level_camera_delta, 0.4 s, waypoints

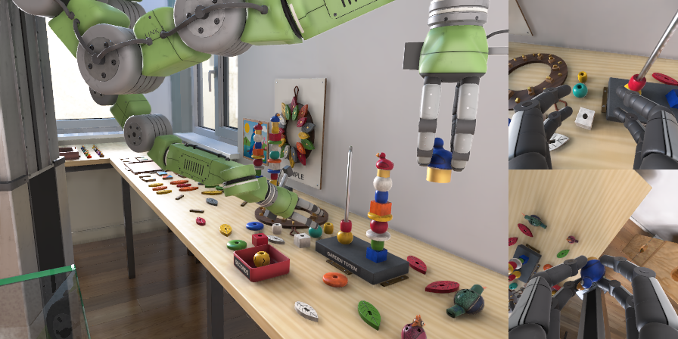R 230 83 458, 0 100 0, -42 0 -91, 17, tips 19 -15 145, 18 18 145, -18 12 144, -18 -17 145. L 141 338 964, 69 50 52, 61 -1 -79, 65, tips 18 41 146, 18 -40 147, -18 -40 146, -18 40 146. Base. Camera 1191, 0 22 98, 100 -1 0

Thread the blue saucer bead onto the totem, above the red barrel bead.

R500499500500500500484t500506498i500483493m500493497r501514494 L438514567501491500502t500501500i500499500m500500500r500500500 B500500500
